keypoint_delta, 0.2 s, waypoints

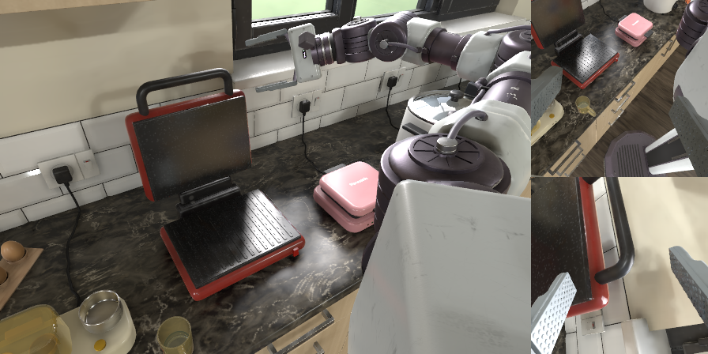R -13 279 740, -94 31 12, -24 -89 38, 90. L -139 93 47, 35 54 77, 88 9 -47, 104. Camera 1574, 2 63 78, 100 -3 0

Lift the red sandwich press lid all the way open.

done
